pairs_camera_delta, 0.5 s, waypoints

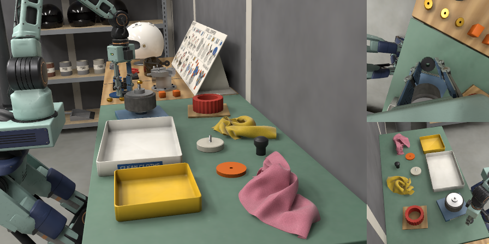R -239 -130 1682, 4 95 31, 66 -25 71, 43. Base. Camera 480, -4 -95 -31

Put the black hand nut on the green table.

position x=+3 y=+56 z=+18 rotation rx=+0.4 ry=+0.0 rz=-0.2 grip=-9 | base forward=+0 left=+0 turn_left=+0.0
